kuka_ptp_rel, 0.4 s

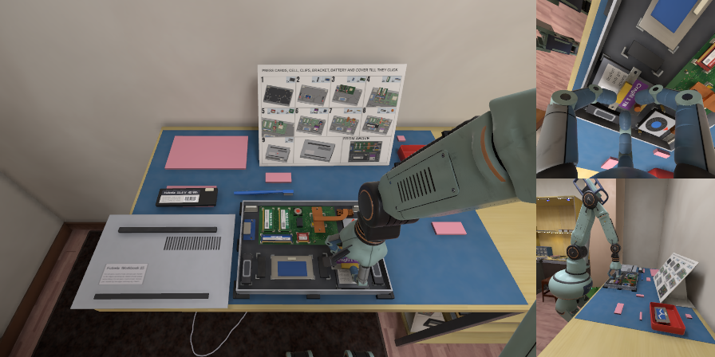R joints -3 7 141 -3 23 6, 276 15 43, 0 -1 -100, 100 0 0, 29, tips 0 -22 133, 19 12 132, -20 11 133. Torso joints 230. Base. Head 0 52. Camera 50 210 648, 62 0 -79, 0 -100 0

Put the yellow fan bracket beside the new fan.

PTP_REL {A1 0.01, A2 2.52, A3 0.81, A4 -0.66, A5 -3.85, A6 1.11}
GRIP(28.8)
